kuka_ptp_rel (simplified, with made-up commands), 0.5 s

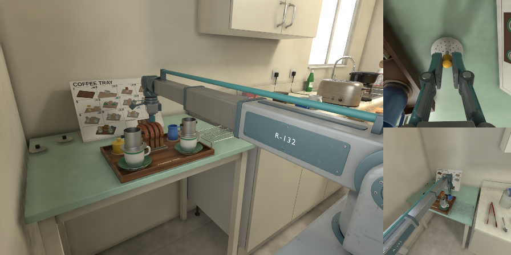R joints 0 92 229 229 0 -92 -75, 967 -5 38, 0 0 -100, 97 -26 0, 13. Torso joints 616. Base. Camera 20 427 398, 77 -55 -33, -58 -82 1

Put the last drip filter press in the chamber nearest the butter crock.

PTP_REL {A1 -0.27, A2 1.93, A3 -1.6, A4 -1.5, A5 0.00, A6 -1.92, A7 0.27}
GRIP(5.9)
